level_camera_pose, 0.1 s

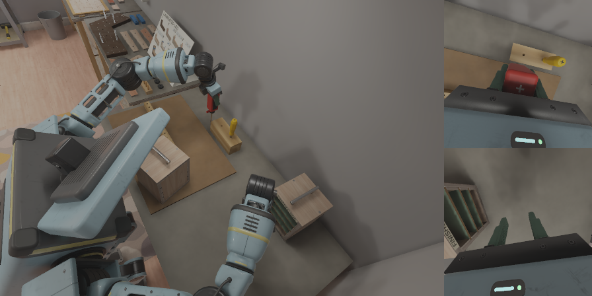R 182 765 267, 7 99 -12, -83 -1 -55, 44. L 41 699 804, 27 95 18, 55 0 -83, 42. Base. Camera 944, 9 79 60, 99 -11 0
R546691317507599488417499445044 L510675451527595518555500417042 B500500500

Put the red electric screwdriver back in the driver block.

R545691317507599488417499445044 L510674451527595518555500417032 B535509480
